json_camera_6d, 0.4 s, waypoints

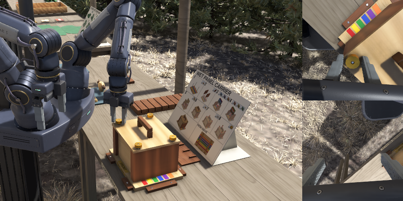R -292 47 1074, -3 91 41, 27 -39 88, 110. L -130 79 1470, -2 91 41, 93 17 -33, 35. Base. Camera 1629, 2 -91 -41
{"right": {"position": [-0.292, 0.047, 1.074], "rotation": [-0.962, -0.133, 0.238, 0.271, -0.388, 0.881], "gripper": 0.110}, "left": {"position": [-0.130, 0.079, 1.470], "rotation": [0.372, -0.373, 0.850, 0.928, 0.171, -0.331], "gripper": 0.035}, "base": [0.000, 0.000, 0.000]}

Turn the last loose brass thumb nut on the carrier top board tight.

{"right": {"position": [-0.292, 0.047, 1.074], "rotation": [-0.962, -0.133, 0.238, 0.271, -0.387, 0.881], "gripper": 0.110}, "left": {"position": [-0.131, 0.007, 1.442], "rotation": [0.371, -0.373, 0.851, 0.928, 0.170, -0.330], "gripper": 0.035}, "base": [0.000, 0.000, 0.000]}
